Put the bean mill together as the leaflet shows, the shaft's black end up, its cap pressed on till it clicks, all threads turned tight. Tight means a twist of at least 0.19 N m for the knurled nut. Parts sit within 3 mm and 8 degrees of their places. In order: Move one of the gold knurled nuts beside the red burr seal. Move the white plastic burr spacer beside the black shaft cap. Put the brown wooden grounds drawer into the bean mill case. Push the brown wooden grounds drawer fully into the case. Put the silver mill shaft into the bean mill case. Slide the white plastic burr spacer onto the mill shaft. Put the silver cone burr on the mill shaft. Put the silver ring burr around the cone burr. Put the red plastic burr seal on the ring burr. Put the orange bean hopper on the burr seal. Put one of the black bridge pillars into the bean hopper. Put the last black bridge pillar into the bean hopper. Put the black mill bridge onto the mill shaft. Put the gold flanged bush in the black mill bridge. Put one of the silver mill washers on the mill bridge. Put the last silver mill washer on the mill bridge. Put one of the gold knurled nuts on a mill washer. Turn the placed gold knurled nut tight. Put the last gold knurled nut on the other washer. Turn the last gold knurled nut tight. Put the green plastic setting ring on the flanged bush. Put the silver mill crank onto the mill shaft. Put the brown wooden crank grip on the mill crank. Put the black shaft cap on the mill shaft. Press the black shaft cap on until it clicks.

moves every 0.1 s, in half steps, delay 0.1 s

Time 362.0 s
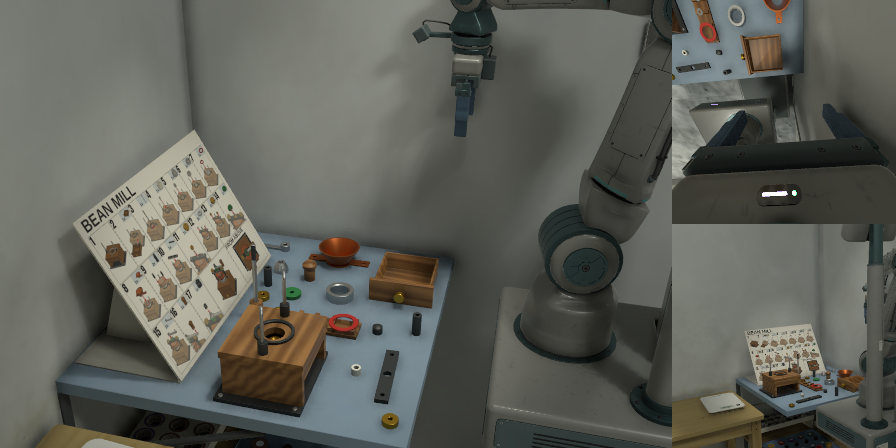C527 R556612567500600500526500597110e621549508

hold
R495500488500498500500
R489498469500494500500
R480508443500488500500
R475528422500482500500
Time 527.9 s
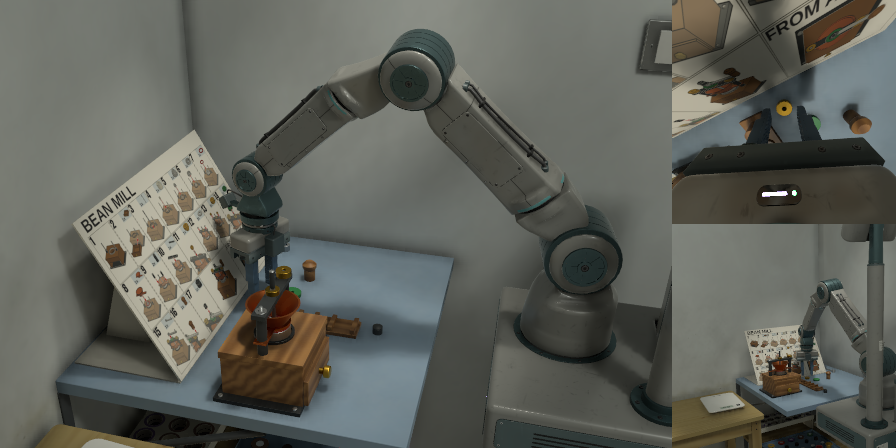C527 R465686546500600499561500580037e528573516

R500522503
R500522503
R501516502
hold
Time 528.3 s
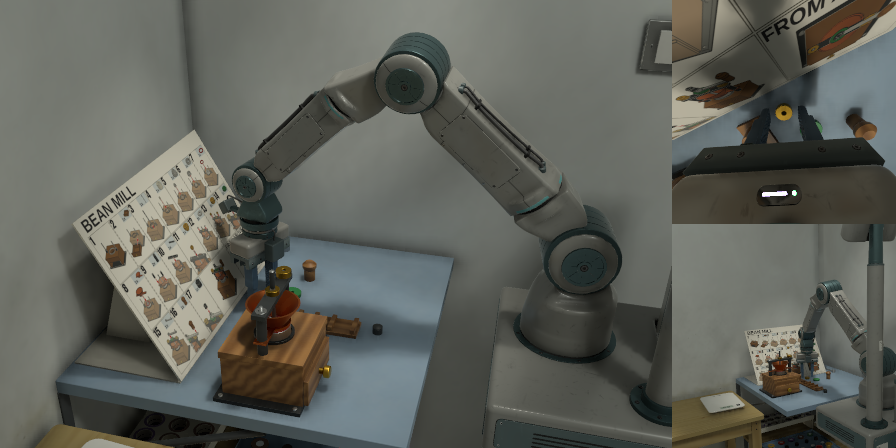C527 R465690546500600500561500580040e526575517

R500504500
hold
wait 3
R500498500500500500460
hold
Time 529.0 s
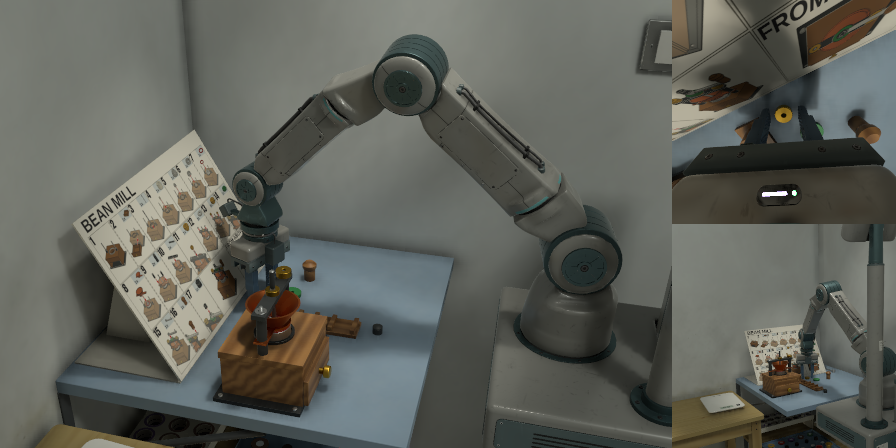C527 R465691546500600499561500580029e526575517

hold
hold
R500482497500492500500
R501452492500478500500
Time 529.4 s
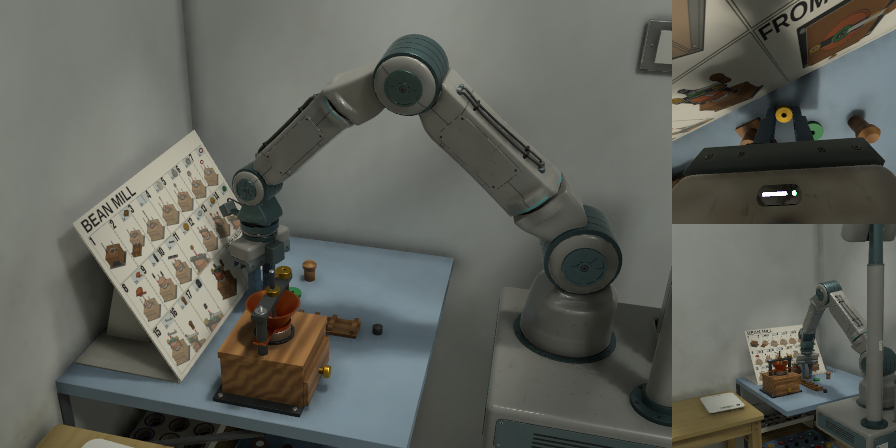C527 R465690546500600499560500580024e527575517

R503424479500466500500
R504412465500458500500
R505410451500456500500
R507414441500458500500
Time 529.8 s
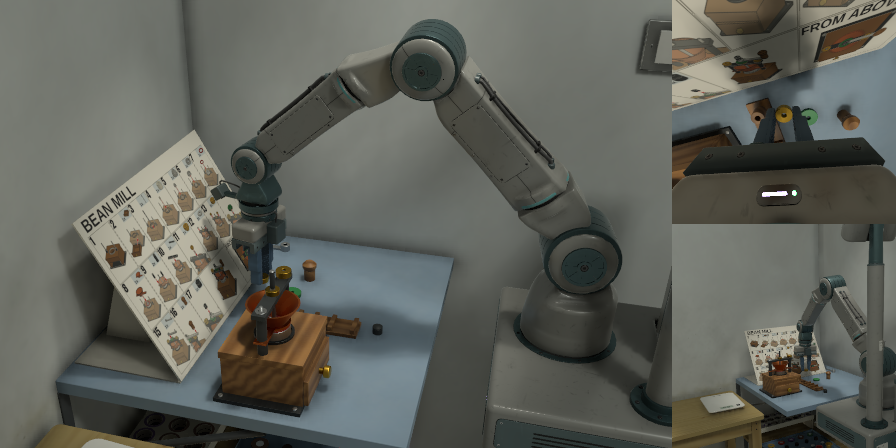C527 R466674541500600500537500593024e536566514

R508420433500458500500
R508424430500458500500
R507428425502460499500
R507434420499460498500
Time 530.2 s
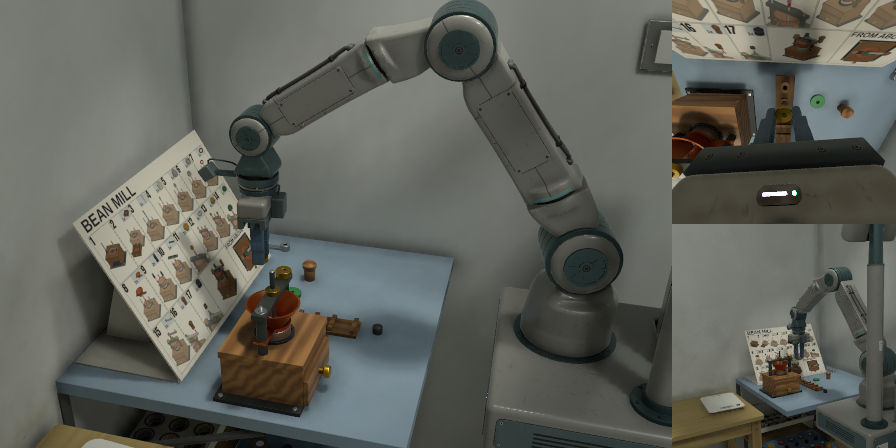C527 R468655524500600500503500600024e546559509

R509438416499460498500
R511442414500458500500
R509448413500458500500
R508454411500456500500
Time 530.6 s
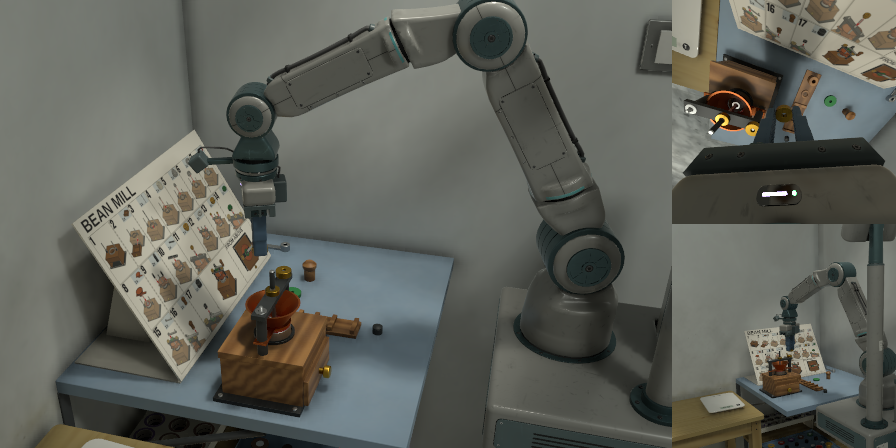C527 R469644508500600500476500597024e553555505

R509464413500456500500
R509474416500456500500
R509486421499456498500
R507498428499456498500
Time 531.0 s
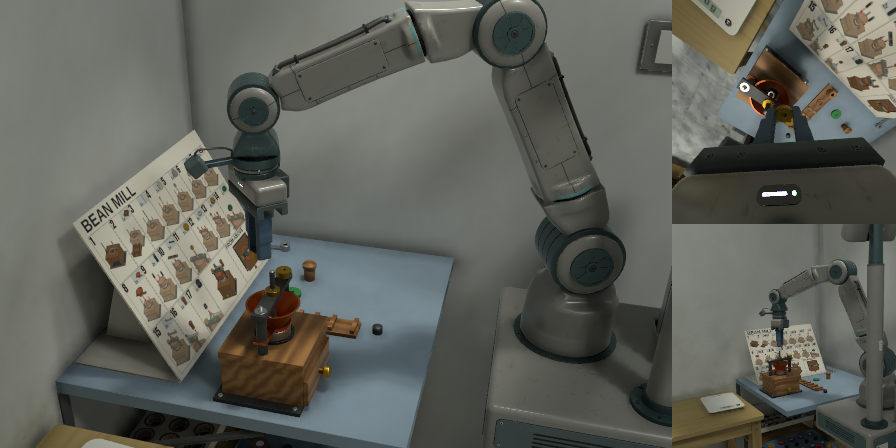C527 R471637490500600500445500584024e555554501

R506512439500456500500
R505528451500456500500
R504542465500460500500
R501548480500466500500
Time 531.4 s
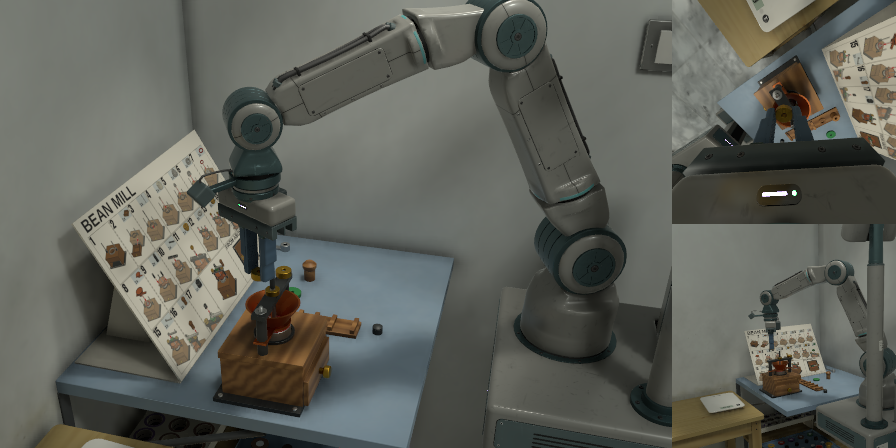C527 R472641477501600500421500562024e552555499

R502538490500476500500
hold
R500502500
hold
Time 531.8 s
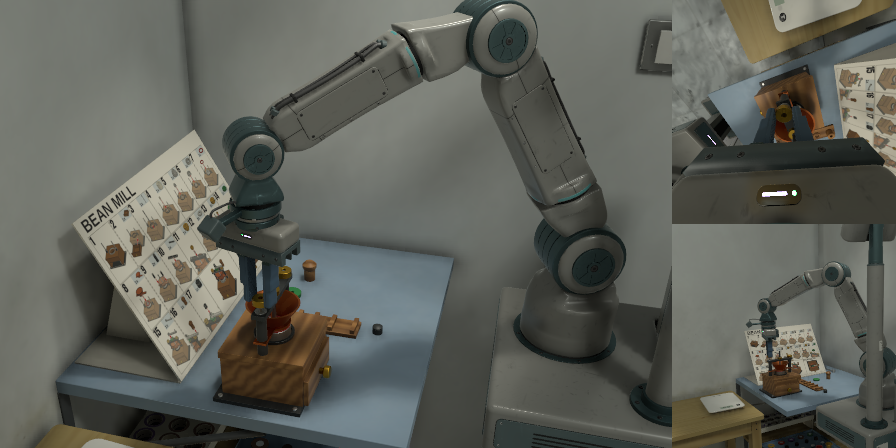C527 R472647475501600500413500550024e550556499

hold
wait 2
R500504500
R498508501497500500500
R500508503
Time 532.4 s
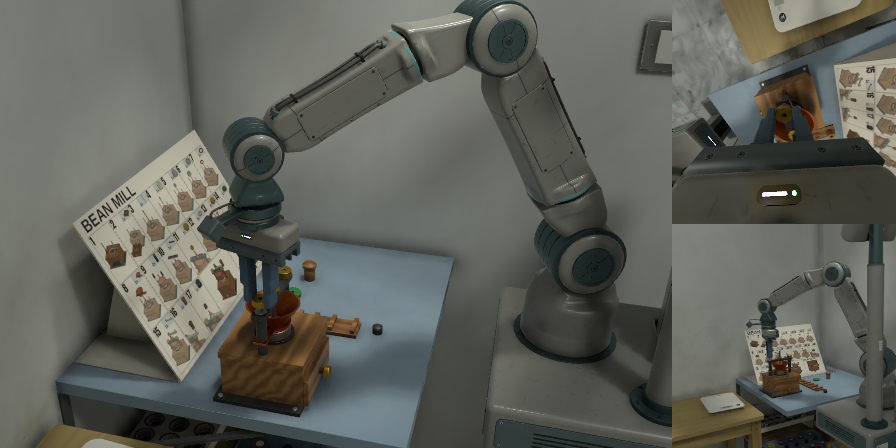C527 R472648475501600500413501550024e550557499

R501508502
R502506499
R500506500
R500504500
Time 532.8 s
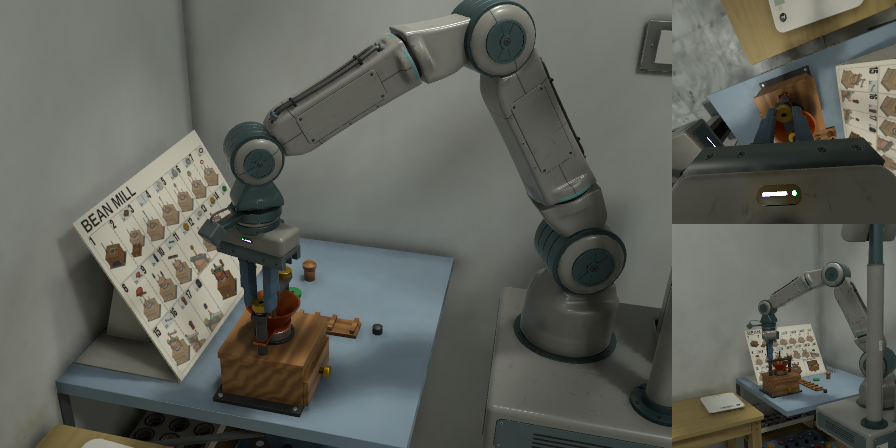C527 R472649475501600499414501550024e550557499

hold
hold
R500504500500546500500
R501504502502592499500e506500476
R501504502502610499500
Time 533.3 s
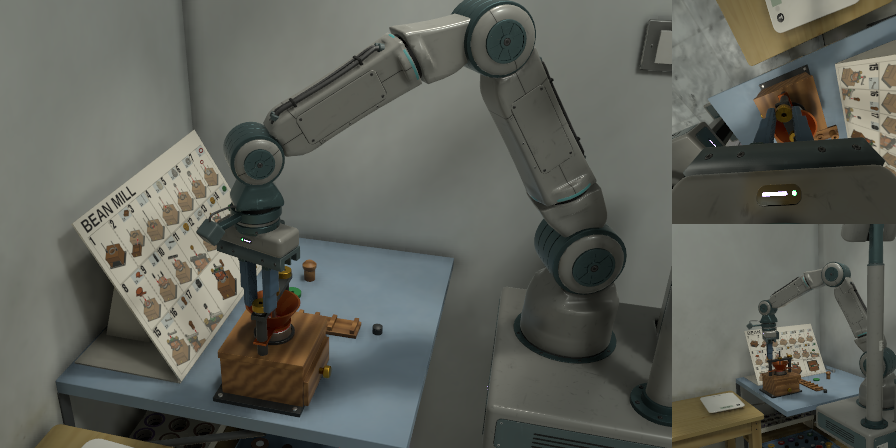C527 R472649475500600499427501568023e550557497

R501504502502612499500
R501504502500612500500
R500504500500612500500
R500504500500612500500
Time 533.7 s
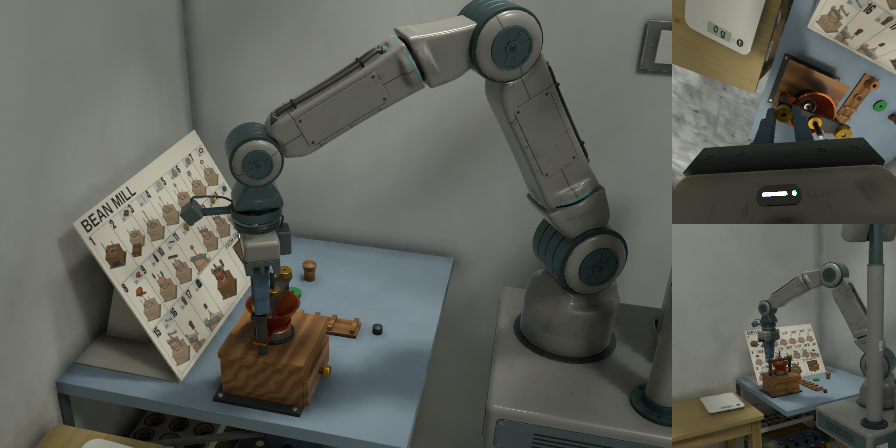C527 R472649475500600500510500600023e552557493

R500504500500612500500
R500504500500612500500
R500504500499614498500
R500504500499614498500
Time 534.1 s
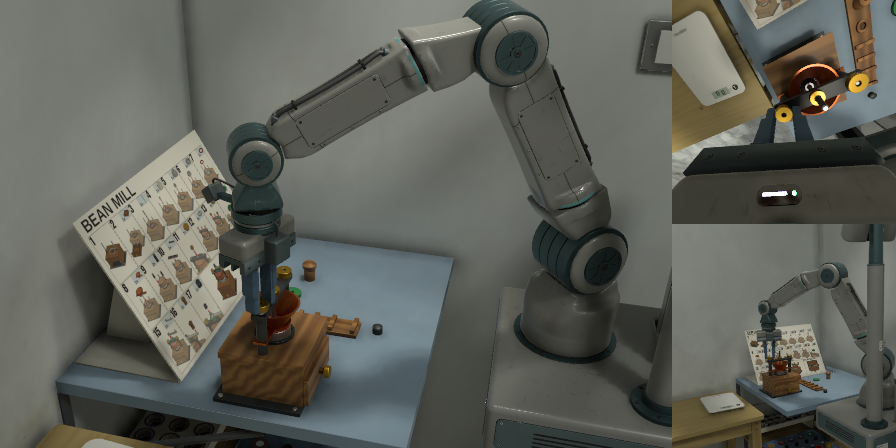C527 R472649475500600500573500568023e552557489

R500504500500612500500
R500504500500612500500
R500504500500614500500
R500504500500612500500
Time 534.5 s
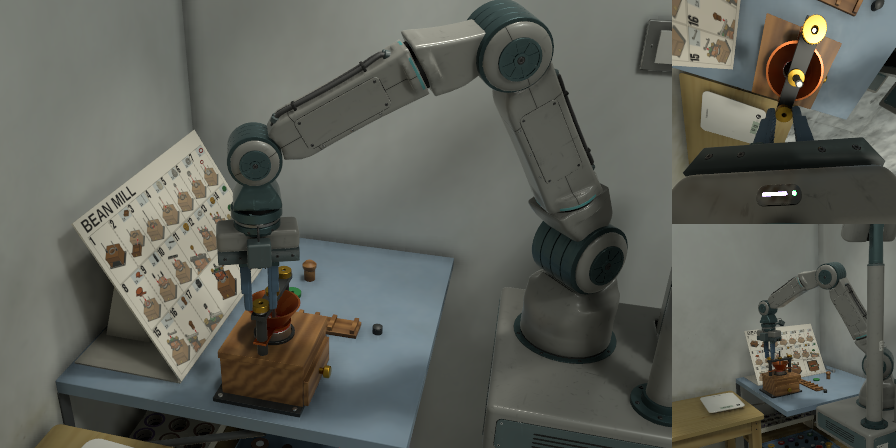C527 R472649475500600500600500493023e553557485

R500504500500612500500
R500504500500612500500
R500504500500606500510
R500504500500568500500
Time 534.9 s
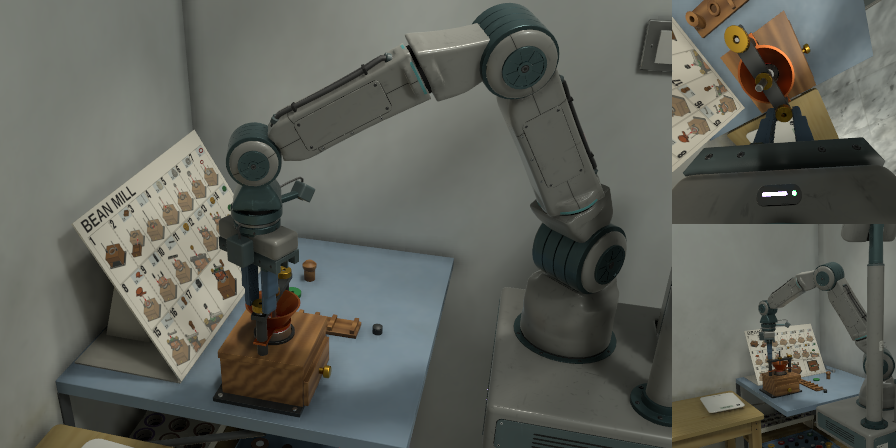C527 R472649475500600500563500422023e554558481

R500504500500526500500
hold
R500498500500492500500
R500498500500450500500
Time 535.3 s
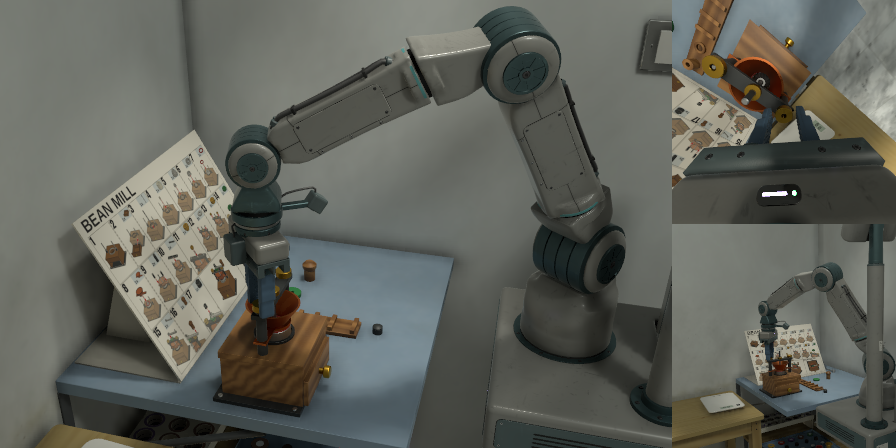C527 R472650475500600500546500411033e554558480

R500500500500406500500
R500500503500384500500
R498500501500380500500
R500500500500380500500
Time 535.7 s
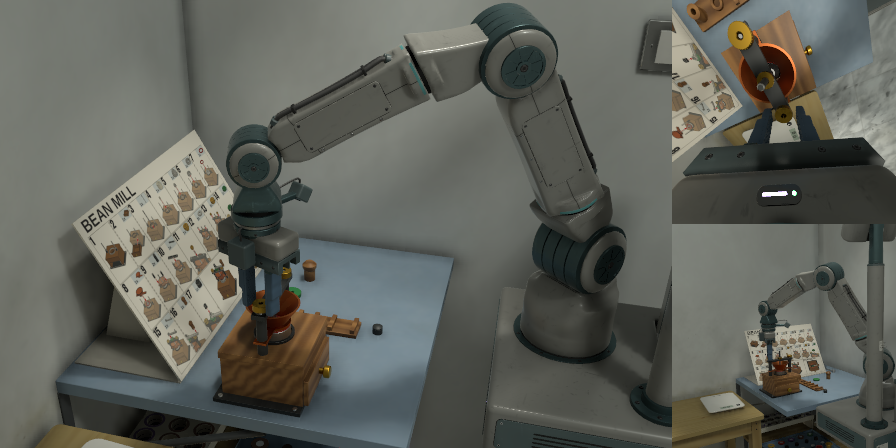C527 R472650476500600500592500461033e553557485

R500500500500380500500
R500500500500380500500
R500500500500380500500
R501500502500380500500
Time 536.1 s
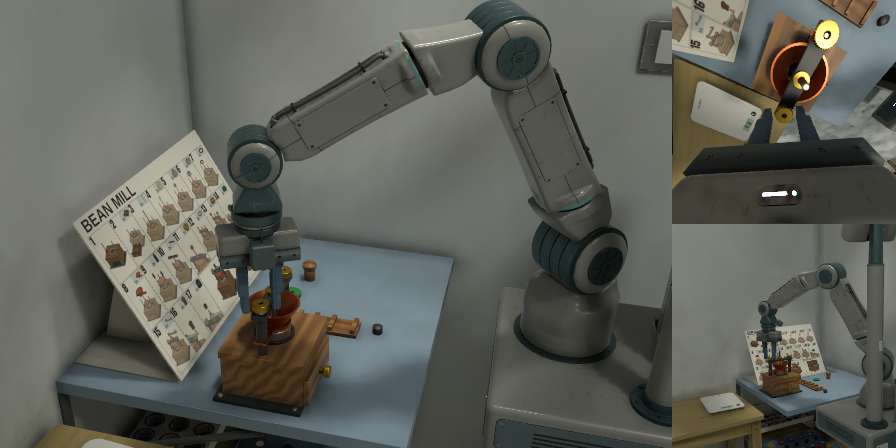C527 R472650475500600500588500547033e552557490

R501500502500380500500e496498511
R500500500502380499500
R502500499502380499500
R500500500500380500500
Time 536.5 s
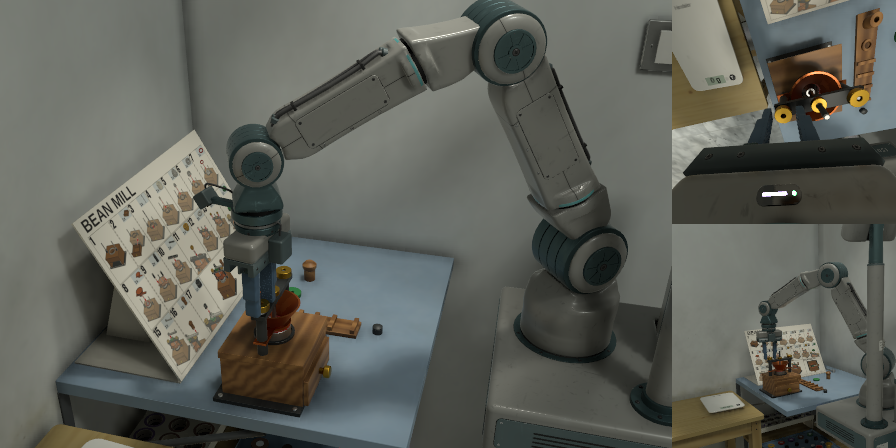C527 R472650475500600500519500598033e551557493

R500500500500380500500
R500500500500380500500
R500500500500380500500
R501500502500380500500
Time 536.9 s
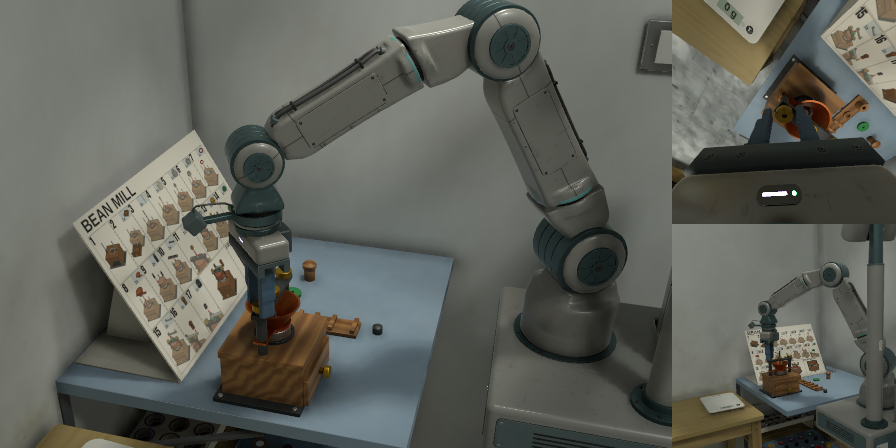C527 R472650475500600500427500569033e550557497

R500500500500380500500
R500500500500380500500
R498500501500380500500
R501500502500380500500
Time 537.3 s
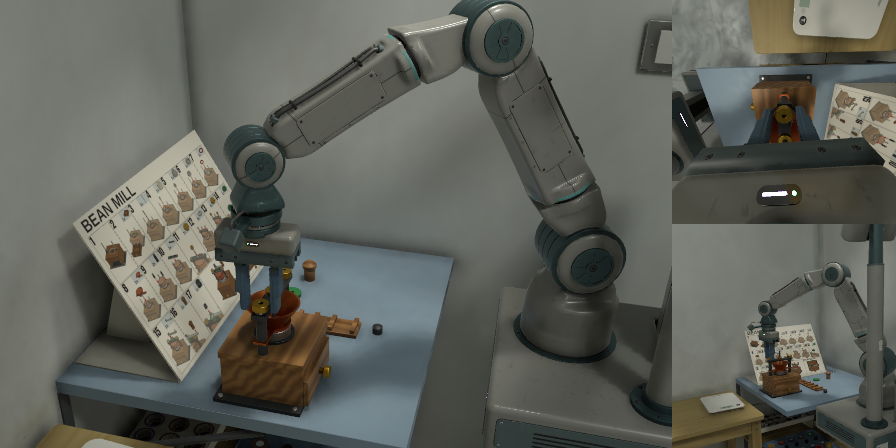C527 R472650475500600500400500497033e549557502

R500500500500380500500
R500500500500380500500
R500500500500380500500
R500500500500380500500
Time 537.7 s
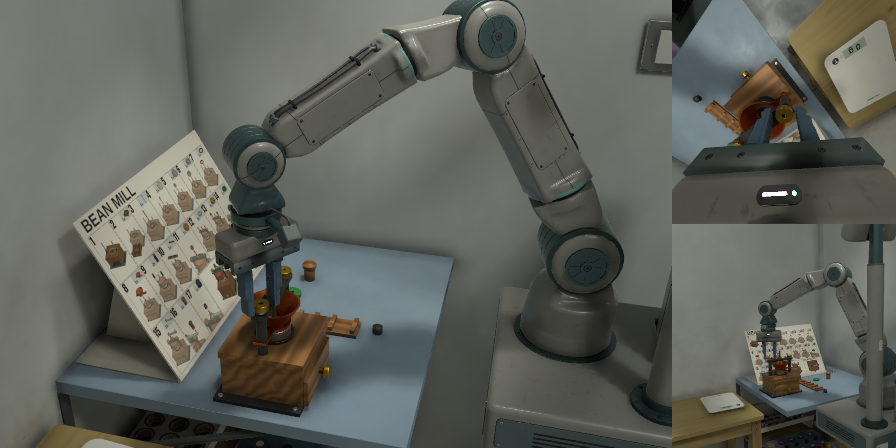C527 R472650475501600500439500420033e547558507

R500500500500388500500
R500498500500430500500
R500498500500474500500
R500500500
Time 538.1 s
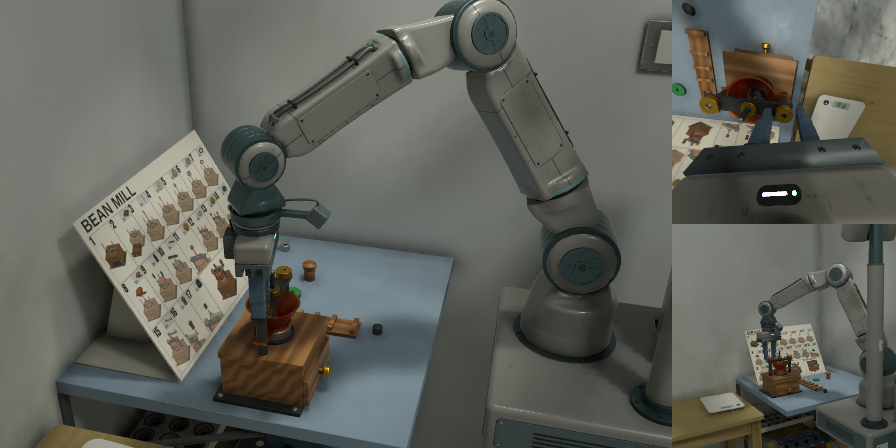C527 R472650475501600500500500400033e546559510

hold
hold
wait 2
R501502502
hold
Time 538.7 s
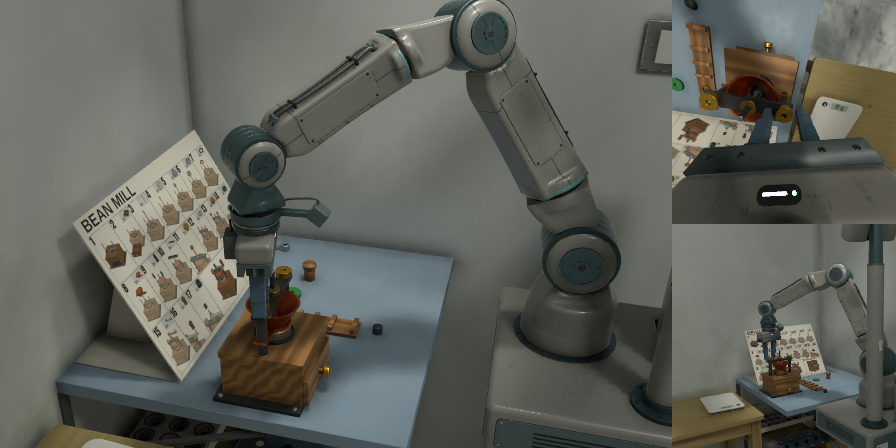C527 R472650476501600500500500400033e546559510

R500500500
hold
hold
R500500500500500500466
hold
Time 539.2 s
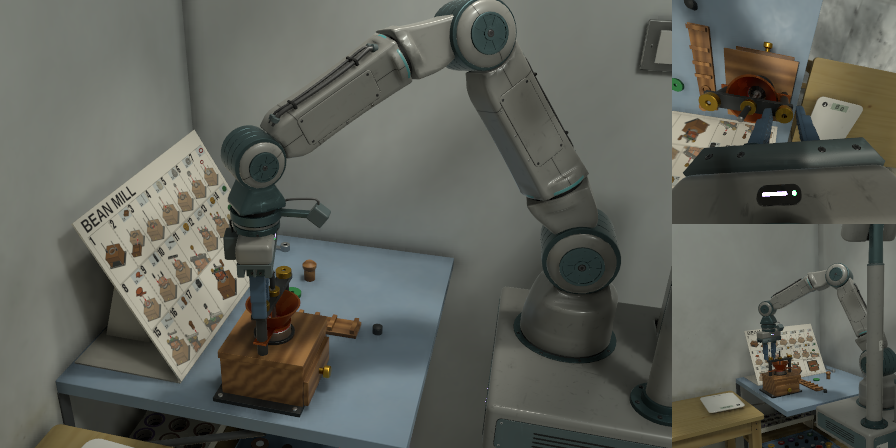C527 R472650475501600500500500400032e546559510

hold
hold
R501500502500526500500
R501500502500574500500
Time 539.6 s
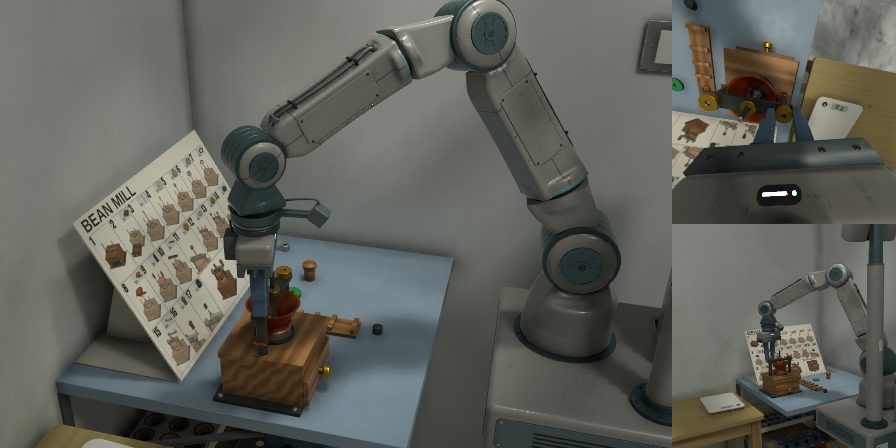C527 R472650475501600500493500400024e546559509

R501500502500608500500
R500500500500620500500
R500500500500620500500
R500500500500620500500
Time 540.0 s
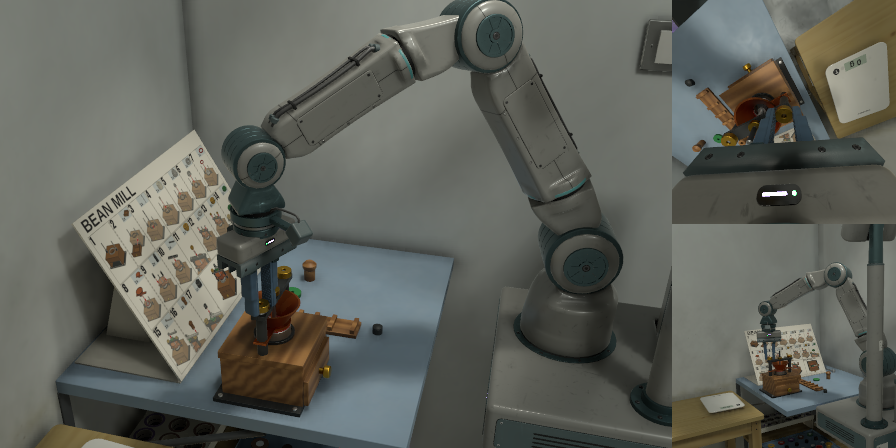C527 R472650475501600500421500439024e548558505

R500500500500620500500
R501500502500620500500
R501500502500620500500
R501500502500620500500
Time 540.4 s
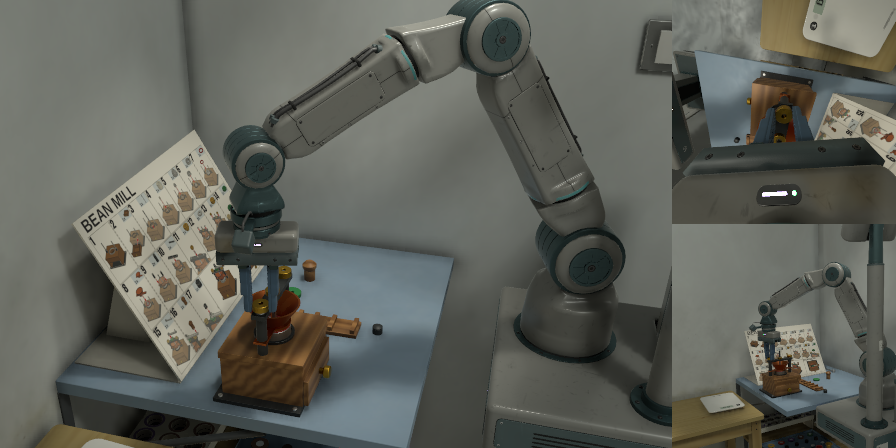C527 R472650475500600500406501534024e549557500

R501500502500620500500
R501500502502620499500
R501500502502620499500
R500500500500620500500e508500472
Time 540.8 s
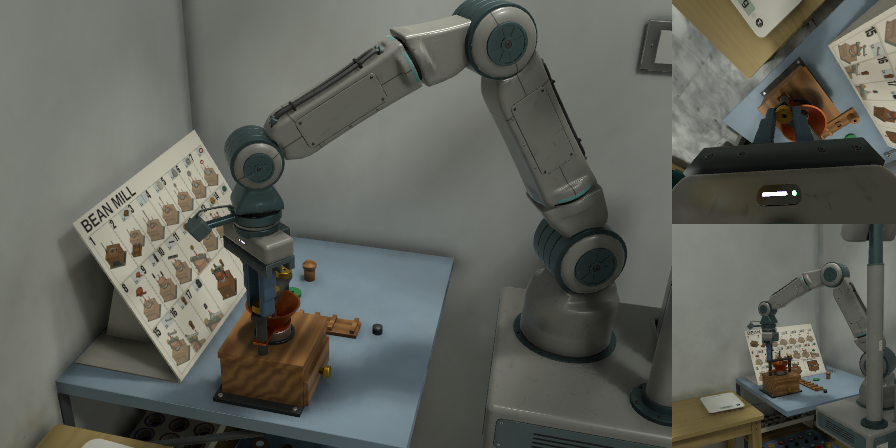C527 R472650475501600500457500590024e550557496

R500500500500620500500
R500500500500620500500
R501500502500620500500
R501500502500620500500
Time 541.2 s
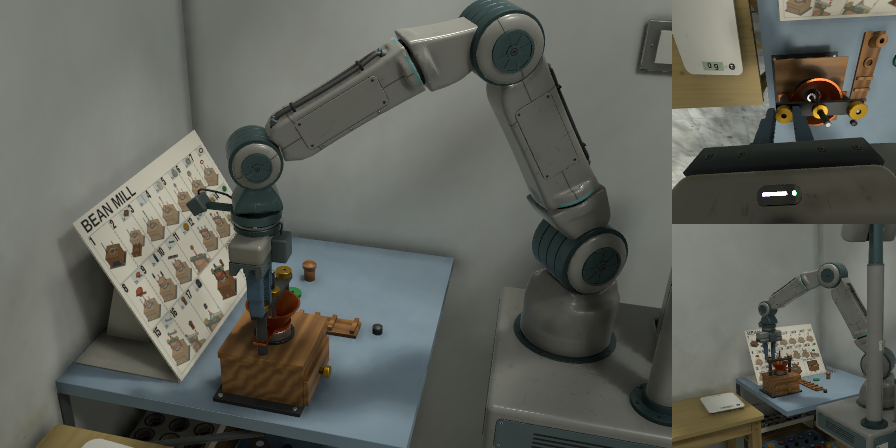C527 R472650475500600500553500585024e552557491

R501500502500622500500
R501500502500622500500
R501500502500620500500
R501500502500620500500
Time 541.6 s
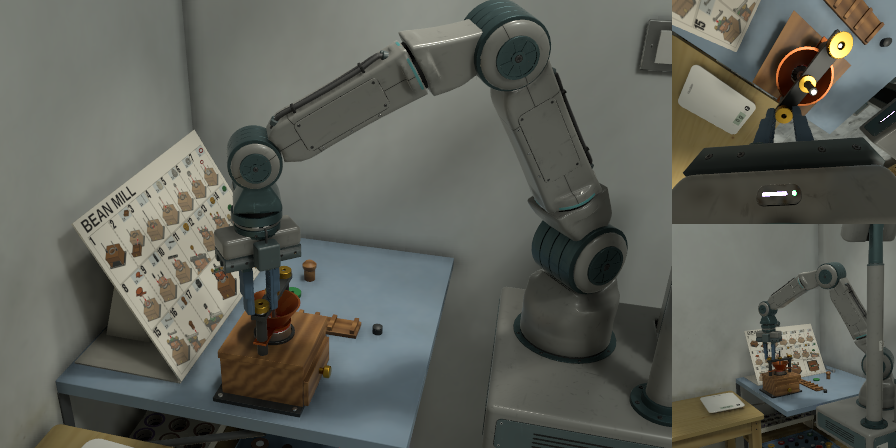C527 R472650475500600500597500522024e552557487

R501500502500620500500
R501500502500620500500
R501500502500620500500
R501500502500620500500
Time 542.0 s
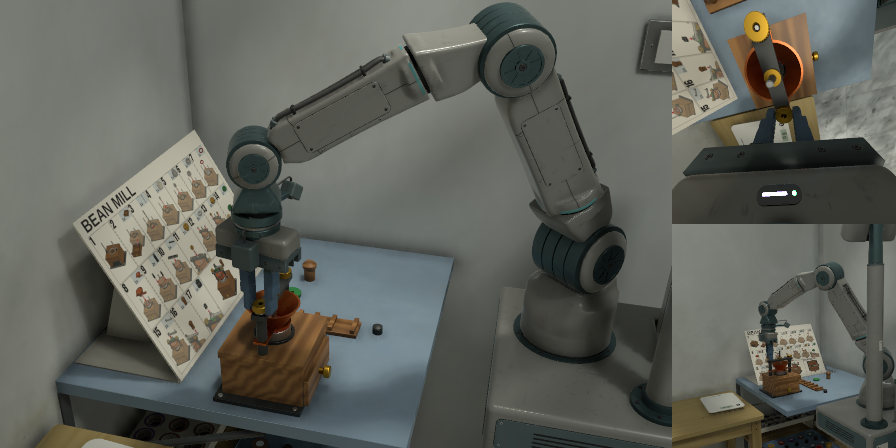C527 R472650475500600500579500438024e553558482

R501500502500594500510
R501500502500546500509
hold
hold
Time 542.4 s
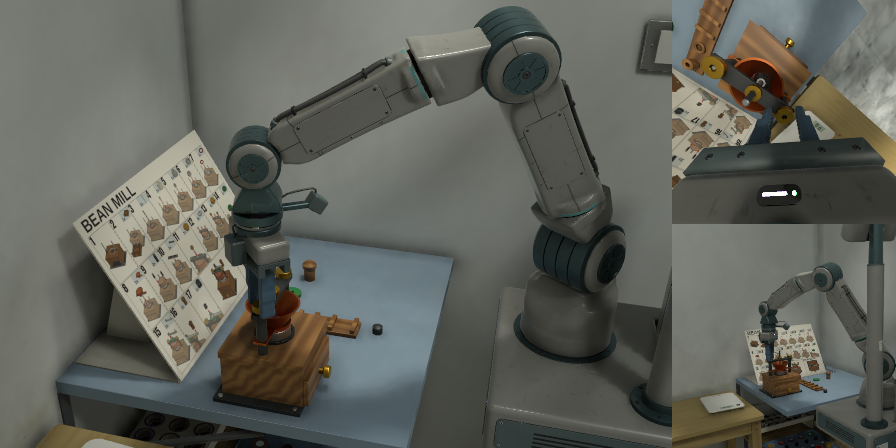C527 R472650476500600500546500411033e554558480

R499500498500472500500
R500498500500426500500
R500498500500392500500
R500500500500382500500
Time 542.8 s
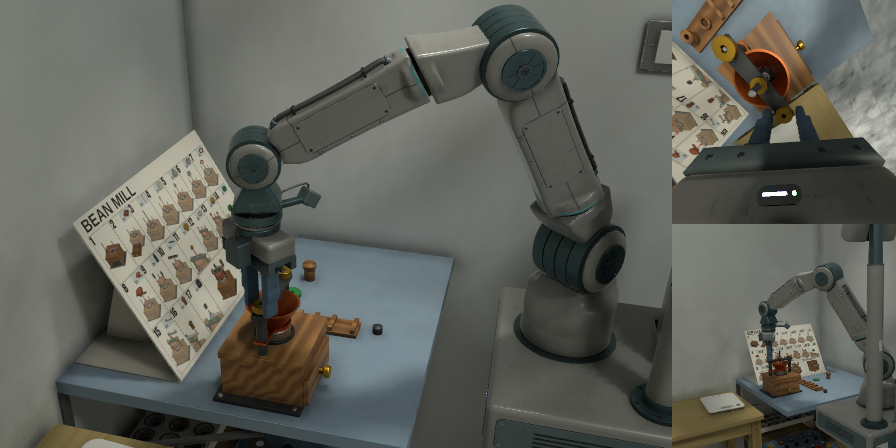C527 R472650476500600500581500441033e553558483

R500500500500380500500
R500500500500380500500
R501500502500380500500
R500500500500380500500
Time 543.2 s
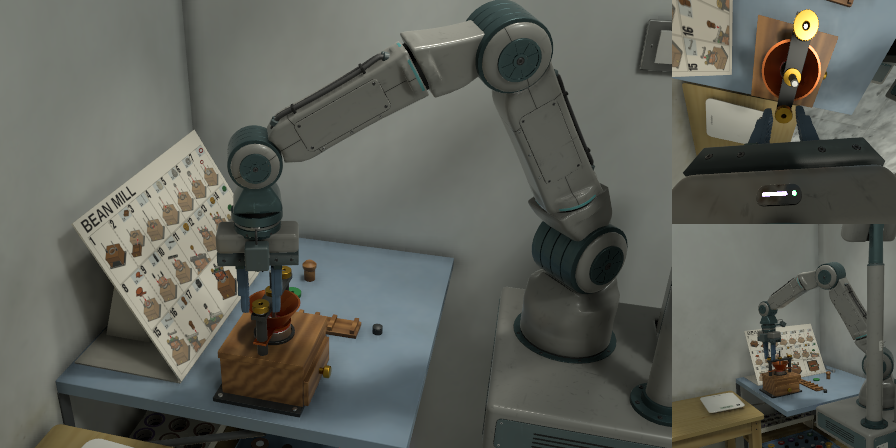C527 R472650475500600500597500526033e552557488

R500500500500380500500
R500500500500380500500
R500500500502380499500
R500500500500380500500
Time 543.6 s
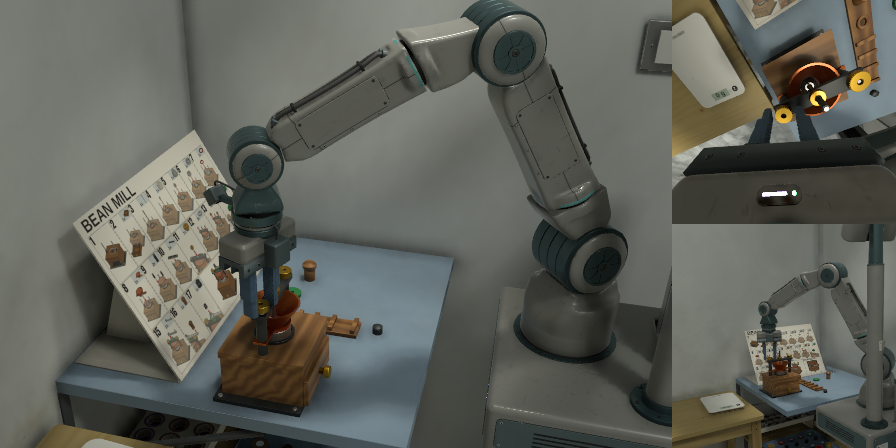C527 R472650475500600500530500595033e551557492

R500500500500380500500
R501500502500380500500e498500513
R500500500500380500500
R500500500500380500500
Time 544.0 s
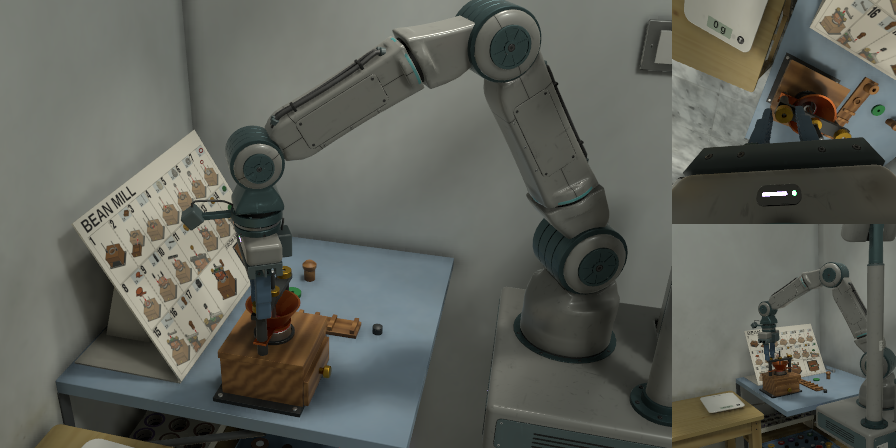C527 R472650475500600500444500583033e551557496

R500500503500380500500
R500500500500380500500
R500500500500380500500
R500500500500380500500
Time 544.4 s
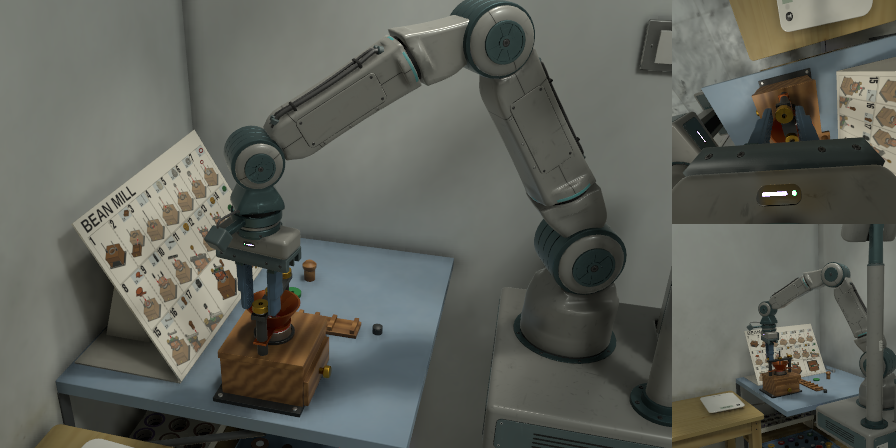C527 R472650475500600500402500520033e549557500

R500500500500380500500
R500500500500380500500
R500498500500380500500
R500500500500380500500
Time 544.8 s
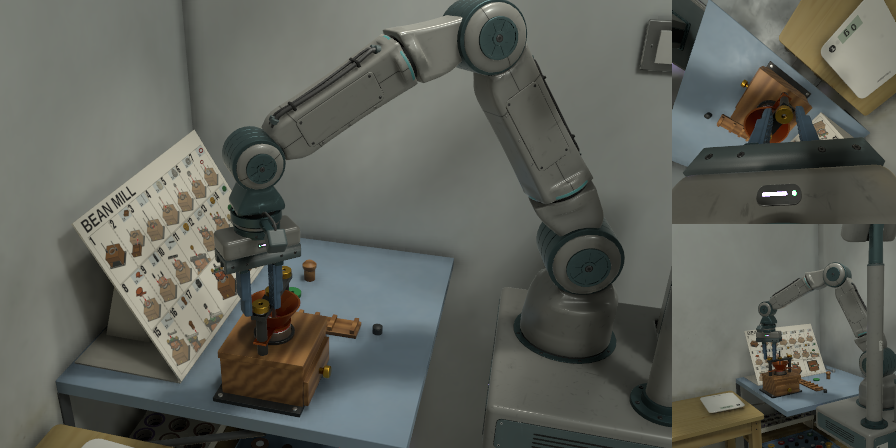C527 R472650475501600500423501436033e548558505

R500500500500380500500
R501500502500380500500
R500500503500406500500
R500500500500454500500
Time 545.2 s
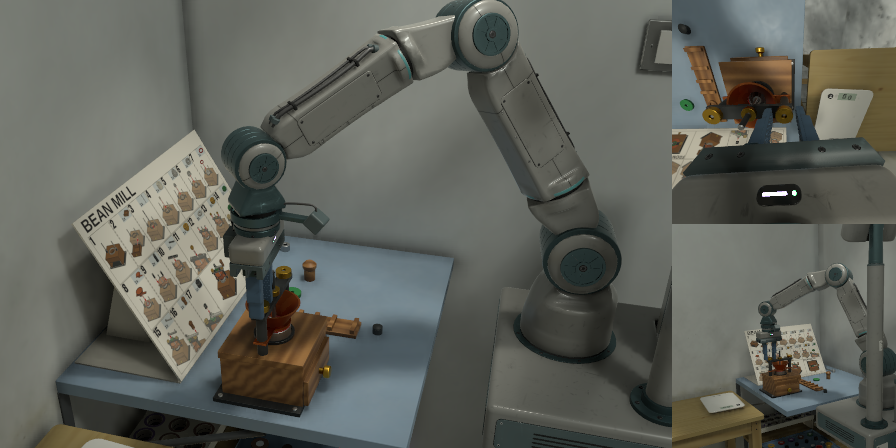C527 R472650476501600500495500400033e546559509

hold
hold
hold
R500500500500500500467
hold
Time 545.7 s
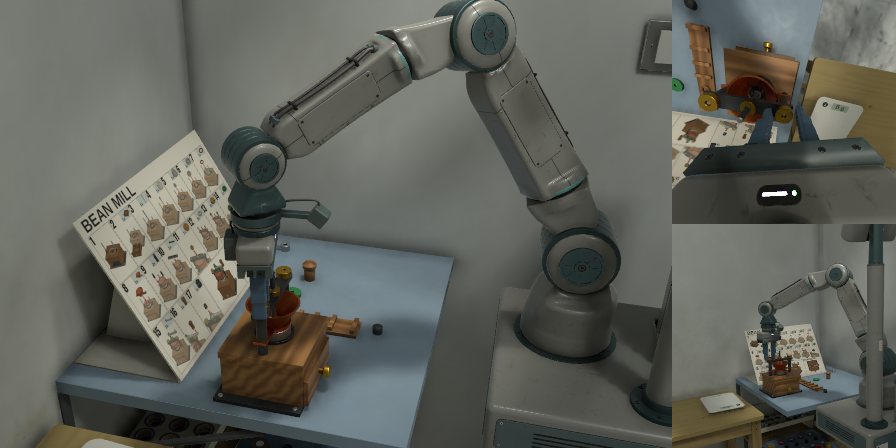C527 R472650475501600500500500400029e546559510

hold
hold
R500500500500526500500
R500500500500574500500
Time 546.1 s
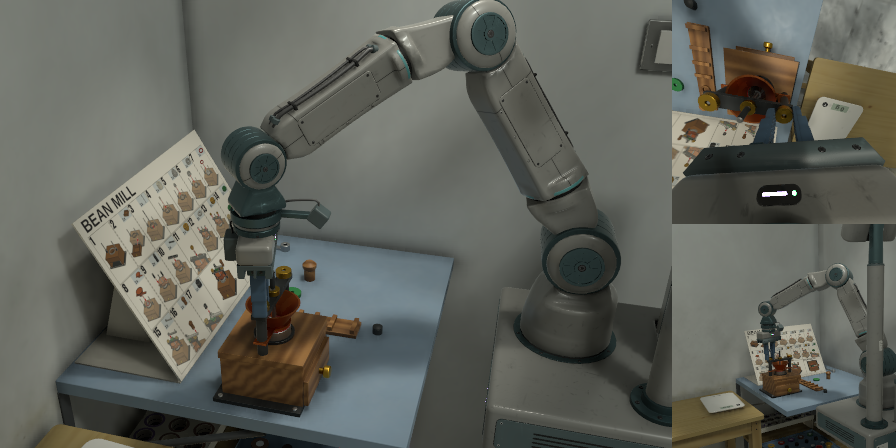C527 R472650475501600500498500400024e546559509

R500500500500608500500
R500500500500618500500
R501500502500620500500
R501500502500620500500
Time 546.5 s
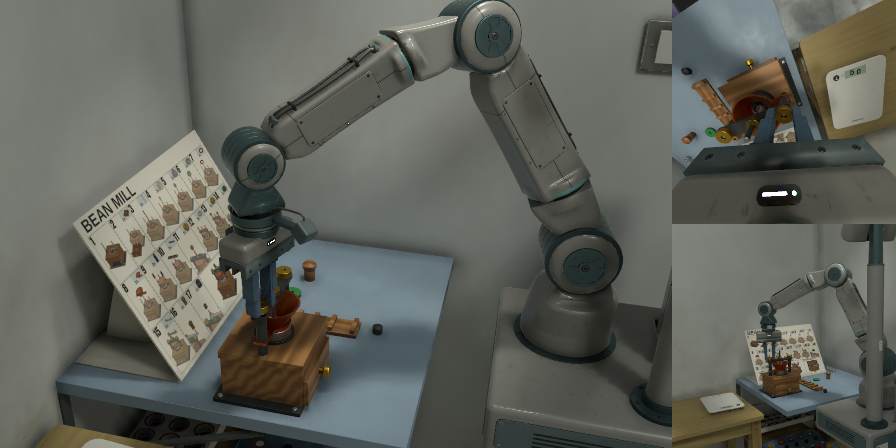C527 R472650475501600500421501439024e548558505

R501500502500620500500
R501500502501620502500
R501500502501622502500
R501500502500622500500
